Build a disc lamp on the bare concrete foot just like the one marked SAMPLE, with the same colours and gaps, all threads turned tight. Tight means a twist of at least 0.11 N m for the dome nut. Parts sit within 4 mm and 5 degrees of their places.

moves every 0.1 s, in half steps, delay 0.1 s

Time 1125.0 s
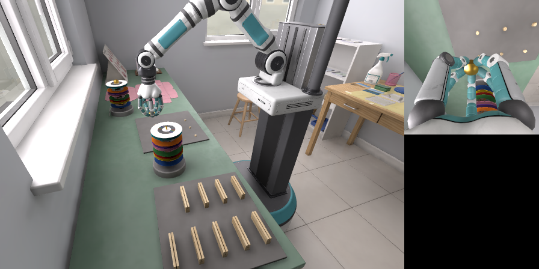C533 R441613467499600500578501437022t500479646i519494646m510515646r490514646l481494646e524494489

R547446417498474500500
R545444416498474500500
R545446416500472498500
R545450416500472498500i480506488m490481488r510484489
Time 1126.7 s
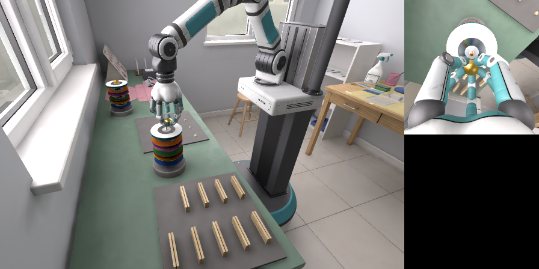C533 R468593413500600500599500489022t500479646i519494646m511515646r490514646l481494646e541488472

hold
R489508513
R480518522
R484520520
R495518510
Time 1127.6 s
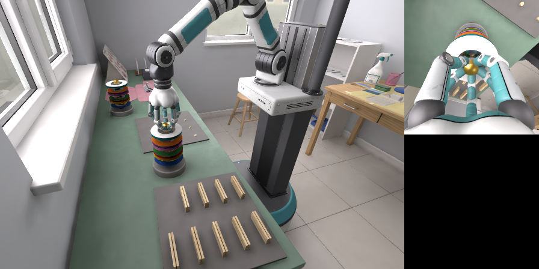C533 R465600416500600500599500489022t500479646i519494646m511515646r490514646l481494645e538490472

hold
hold
R498502502500510500500
R496504502500526500500t500515492m491481489l518507490
R498504502500560500500
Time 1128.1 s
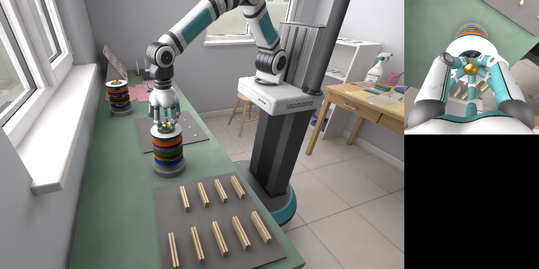C533 R465600416500600500599500484022t500479646i519494646m511515646r490515646l481494645e538490472

R498504504500590500500
R498504504498604500500i480506487m490481488r509482488
R498504504498608500500
R498504504500610500500
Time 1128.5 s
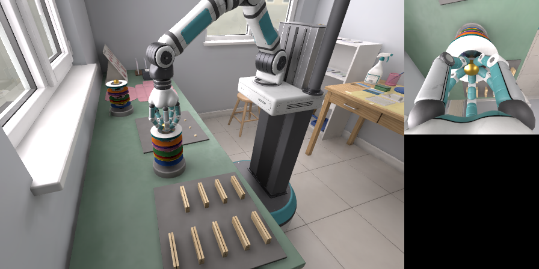C533 R465600416500600500569500428023t500479646i519494646m511515646r490515646l481495645e537490471

R498504504500608500500
R500504504498608500500
R501504506498608500500i480507488r508482489l517505491
R501504506500608500500
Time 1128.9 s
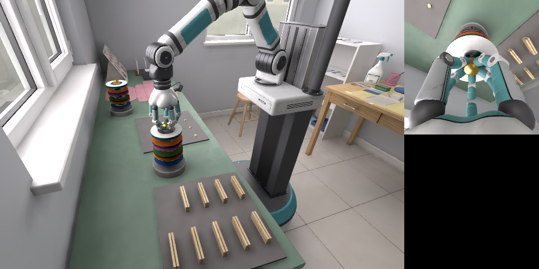C533 R464600416500600500507500400022t500479646i519494646m512515646r490515646l482494645e537490471

R500504504500608500500
R502504504500608500500
R502504504500608500500
R502504504500608500500
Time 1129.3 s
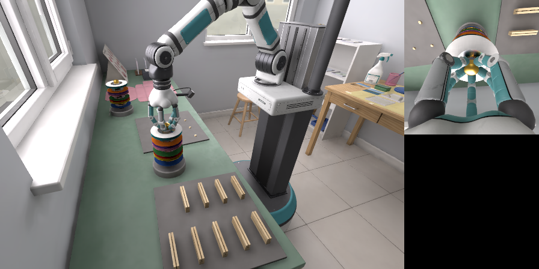C533 R464600416500600500427500432022t500479646i519494646m511515646r490515646l482494646e537491471

R502504504498610500500
R502504504498610500500
R502504504500608500500
R502502502500608500500
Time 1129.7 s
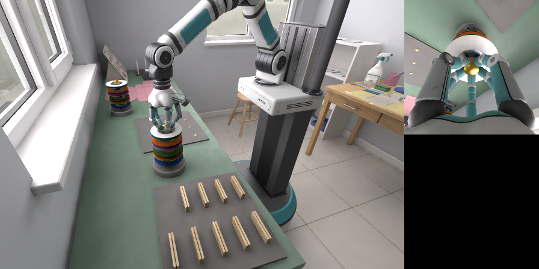C533 R464600417500600500400500505022t500479646i519494646m511515646r490514646l482494646e537490472

R502502502500608500500
R502502502498608500500
R502502502498608500500
R502502500500608500500
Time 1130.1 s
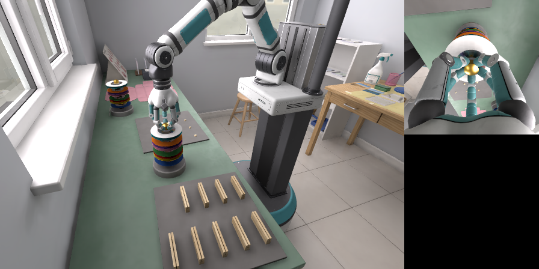C533 R464600417500600500433500574022t500479646i519494646m511515646r489514646l481494646e537491472

R500502500500608500500
R500502500500608500500
R500502500500608502500
R500502500500608502500
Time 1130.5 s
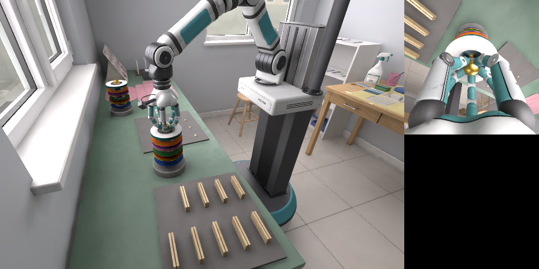C533 R464600417500600500506500600022t500479646i519494646m511515646r489515646l481494646e537491471

R500502502498602500500
R500502502498566500500
hold
hold
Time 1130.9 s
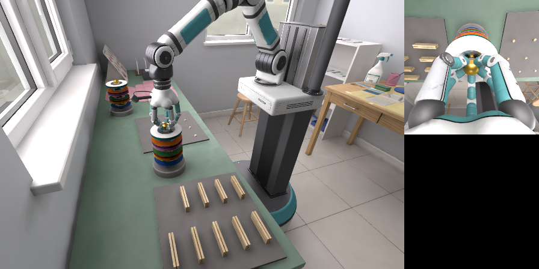C533 R465600417500600500559500581022t500479646i519494646m511515646r489514646l481494646e537490472

hold
Rt500507497i489503495m495490495r505491495l509504496
Rt500501500i499500500m500499500r500499500l501500500
Rt500499500i501500500m501500500r499500500l499500500
R500504502m501500500r500500499
Rt500499499i501499499r500500499l500500499
Rt500499499m501500499l500500499
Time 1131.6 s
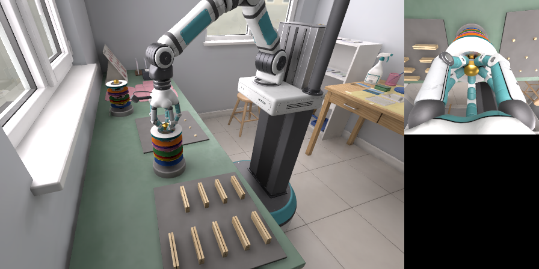C533 R464601417500600500560500580027t500478646i520494646m512518647r488517646l479493646e537491472

Rt500496500i504499500m502502499r498502499l497499499
Rl496498500
Rt500498500
Rm501501500r499501500
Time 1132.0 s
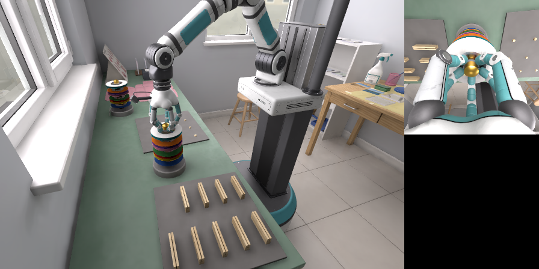C533 R464601417500600500560500580032t500474646i523493646m514519646r486519645l476492646e537491472

R502494502500494500500t500500501i501499500m502503500r498502501
R502490502500484500500t500499501i501499501r498502501
R500490502500460500500i502499501r499502501
R500494504500426500500
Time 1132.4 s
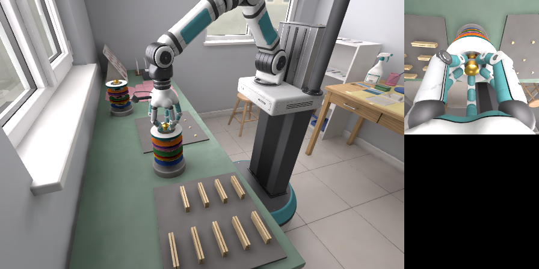C533 R464600416500600500553500585036t500474647i525492646m515522646r485520646l475492646e537490472

R500498504500402500500
R502498502500394500500
R502498502500394500500l499500501
R502498502500394500500
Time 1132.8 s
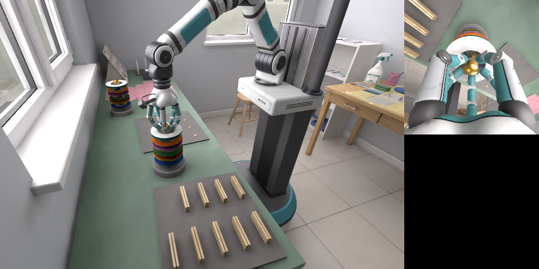C533 R464599416500600500484500599037t500473647i526492647m516522646r485521647l475491646e537490472

R500498504500394500500
R500498502500394500500
R500498502500396500500
R502498502500396500500
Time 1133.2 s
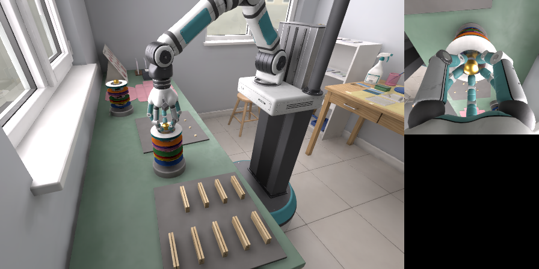C533 R464600416500600500419500559037t500473647i526492647m516522646r485521647l474491647e537490472

R502498504500394500500
R502498504500394500500
R500498502500394500500
R500498502500394500500
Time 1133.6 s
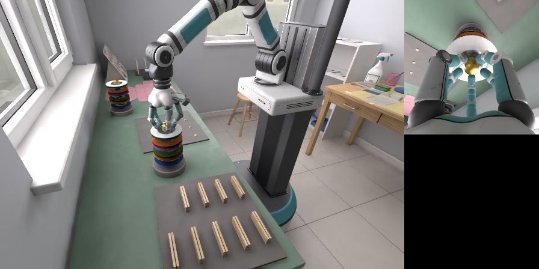C533 R465600417500600500401500484037t500473647i526492647m516522646r485521647l474491647e537490472

R500498502500394500500
R502498502500394500500
R502498502500394500500
R502498504500394500500
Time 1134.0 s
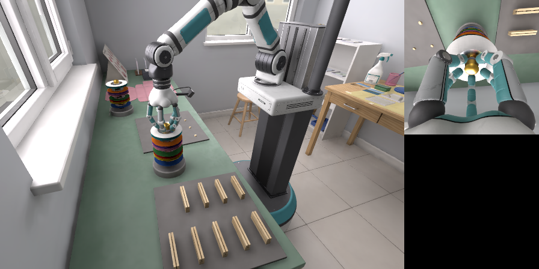C533 R464600416500600500441500419037t500473647i526492647m516522646r485521647l474491647e537490472

R500498504500396500500
R500496502500396500500
R502498502500394502500
R502498502500394502500
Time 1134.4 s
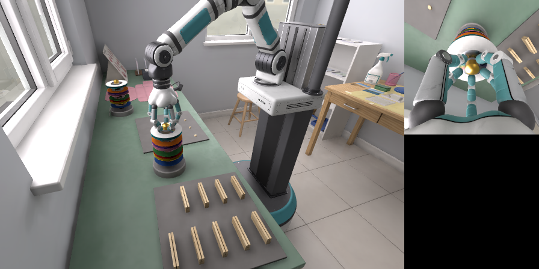C533 R464599416500600500515500401037t500473647i526492647m516522646r485521647l474491647e537490472

R502498502500394500500
R500498502500394500500
R500498504500394500500
R502498504500410500500
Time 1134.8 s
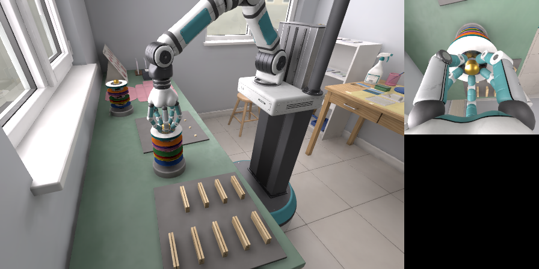C533 R464600416500600500581500441037t500473647i526492647m516522646r485521647l474491647e537490472

R502498502500452500500
R502498502500486500500
hold
hold
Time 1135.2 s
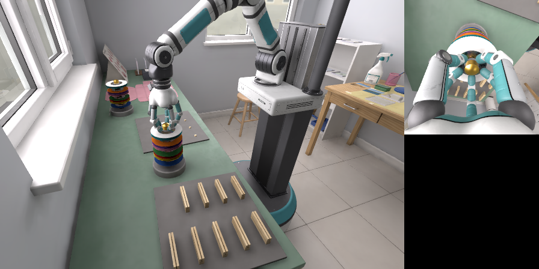C533 R465600417500600500595500469037t500473647i526492647m516522646r485521647l474491647e537490472

Rt500503500i497501500m499498500r501498500l503501500
Rt500505500i495501500m498496500r503496500l505502500
Rt500505500i495501500l506502500
Rt500505500i495501500m497496500r503496500l506502500
Rt500505500i495502500m497496500r503496500l506502499
Rt500501500i499500500m497496500r500499500l501501499
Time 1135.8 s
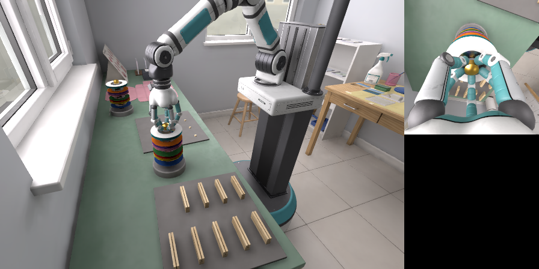C533 R465600417500600500595500469028t500479647i521493647m514518646r487518647l479493647e537490472

Rt500503499i496501498m498498499r503497498l505502498
R500498502t500508495i488504493m493491494r508490493l513504493
Rt500514492i481506488m489485489r512484488l521506488
Rt500515491i478507487m488483487r513482487l522507486
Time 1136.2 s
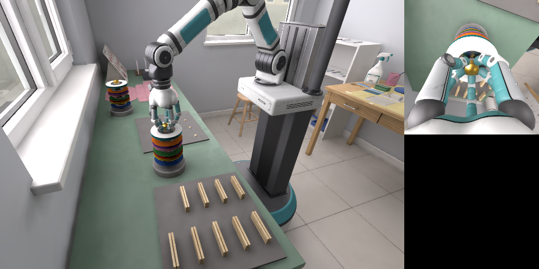C533 R464600416500600500595500469024t500481646i520494647m512517646r488517646l481494647e537490472

R502496502500504502500t500514492m488484488l522506487
R502498502500514502500
R500500502500534500500i479507488l521505488
R500500502498568500500i480507488r512483489
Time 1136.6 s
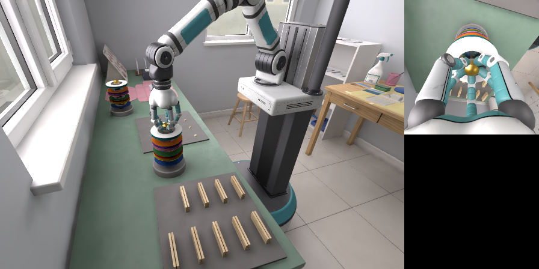C533 R464600416500600500592500462023t500481646i519494646m512516646r489516646l481495646e537490472

R500500502498594500500
R500500502500606500500
R500500502500606500500
R500500502500606500500
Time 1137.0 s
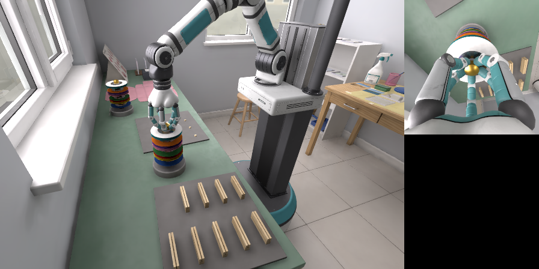C533 R464600417500600500547500412023t500481646i519494646m512516646r489516646l482495646e537491471

R500498502498606500500l521504488
R500498502498606500500
R500498502500606500500
R500498502500606500500
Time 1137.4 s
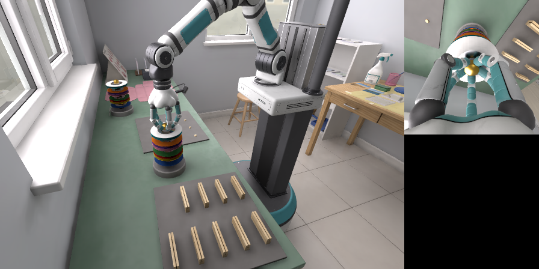C533 R465600417500600500471500404023t500481646i519494646m512516646r489516646l482494646e537490472

R500498502498606500500
R500498502498606500500
R500498502500606500500
R500498502500606500500
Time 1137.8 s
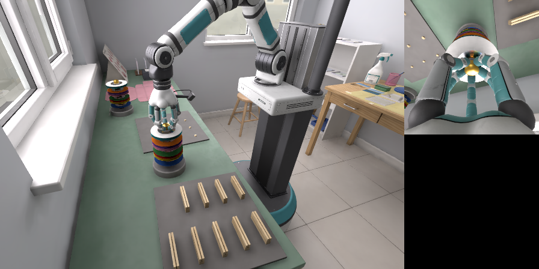C533 R465600417500600500412500453023t500481646i519494646m512516646r489515646l482494646e537491472

R500498502498606502500
R500498502498608502500m487485489l522503488
R500498502500606500500
R500498502500606500500
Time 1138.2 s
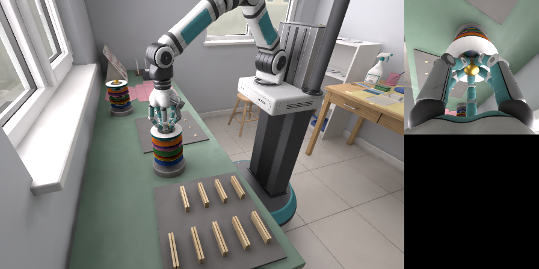C533 R465600417500600500404500529023t500481646i519494646m512516646r488515646l482494646e537490472

R500498502500606500500
R500498502498606502500
R500498502498606502500
R500498504500606500500i479506488m489485489r514485488
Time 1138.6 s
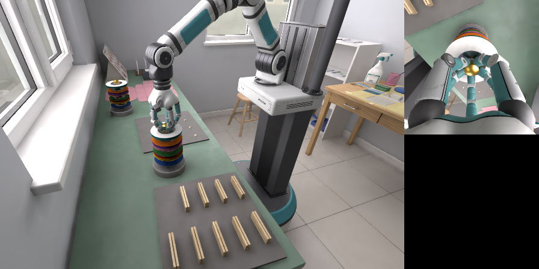C533 R465600416500600500453500588023t500481646i519494646m511516646r488515646l481494646e537491471

R500498504500606500500
R500498502500606502500
R500498502500606502500
R500498504500596500500
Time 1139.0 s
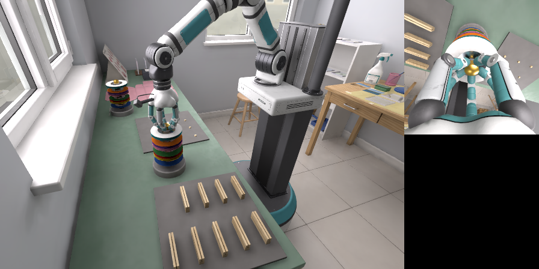C533 R465600416500600500529500596023t500481646i519494646m512516646r488516646l481494646e537491471

R500498504500558500500
R500498504500520500500
hold
R500498502500500502500
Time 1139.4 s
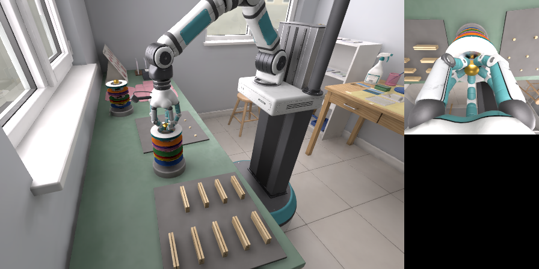C533 R465600416500600500561500579023t500481646i519494646m512516646r488516646l481494646e537491471

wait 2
Rt500510495i485504492m492489492r509489492l516503492
Rt500503499i495501498m497497498r503496498l505501498
Rt500499500i501500500m500501500r500501500l500499500
R500498504l500499500
Rt500499500m501500500r500500499l500499500
Ri501500499r500500499l500500499
Rt500497499i503499499m502502499r499502499l498499499
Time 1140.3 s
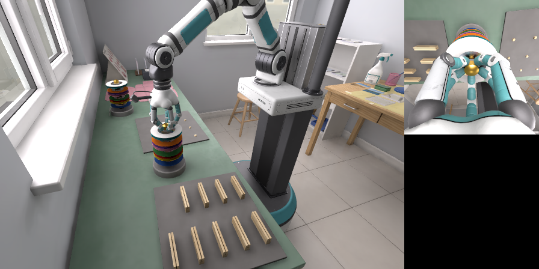C533 R464600416500600500561500579027t500479646i521493646m513518646r487517646l479493647e537490472

Rt500494500i506498500m503504500r497504500l495498499
Ri504499501r497505500l494498499
Rr498503501l496499500
R502498502500498500500l499500500
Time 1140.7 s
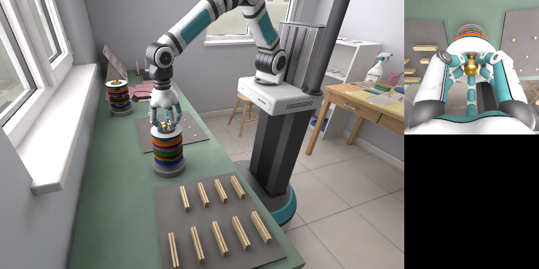C533 R464600417500600500561500579037t500474646i525492646m515521646r484521646l474492646e537490472

R502496502500488500500
R502494502500470500500
R500494502500438500500
R500496502500410500500l500500501
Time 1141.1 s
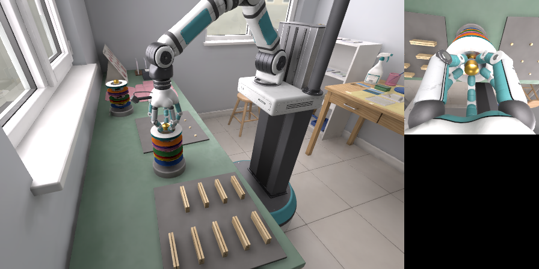C533 R464600416500600500548500588038t500473647i525492647m516521646r484522647l474492646e537490472

R500498504500396500500
R502498504500394500500
R502498502500394500500
R502498502500394500500
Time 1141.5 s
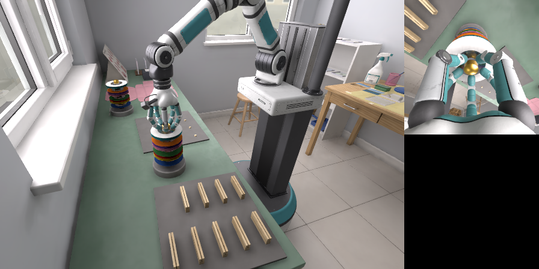C533 R464600417500600500474500597038t500473647i525492647m516521646r484522647l474492647e537490472

R500498502500394500500
R500498504500394500500
R500498502500394500500
R502498502500394500500
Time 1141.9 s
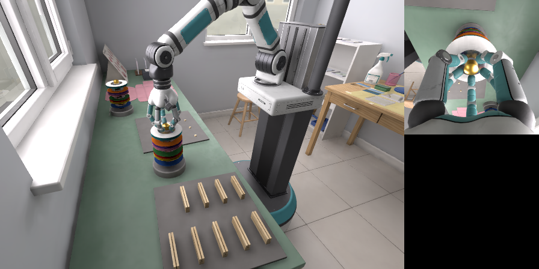C533 R464600417500600500413500549038t500473647i525492647m516521646r484522647l474492647e537490472

R502498502502394500500
R502498502502392500500
R500498502500392500500
R500498504500394500500
